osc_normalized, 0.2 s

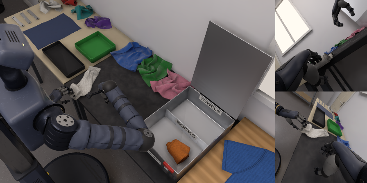R 404 18 914, 0 0 -100, 33 94 0, 50, tips 15 14 124, 21 80 125, 4 79 125, -13 80 121, -28 82 109. L 298 248 795, 79 -2 -61, -61 2 -79, 53, tips 15 -13 124, 20 -81 126, 4 -80 125, -12 -81 122, -27 -82 109. Base. Camera -26 -738 2062, 41 46 -79, 73 -68 -1

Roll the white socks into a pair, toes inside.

[0.000, 0.000, 0.000, 0.000, 0.000, 0.000, -0.05, 0.000, 0.000, 0.000, 0.000, 0.000, 0.000, 0.000, 0.000, 0.000, 0.000, 0.000, 0.000, 0.000, 0.000, 0.000, 0.000, -0.001, 0.004, 0.000, -0.005, -0.002, 0.00, 0.000, -0.012, 0.000, 0.003, 0.007, 0.000, 0.000, 0.011, 0.001, 0.000, 0.015, 0.000, -0.002, 0.011, 0.001, 0.000, 0.000, 0.000]
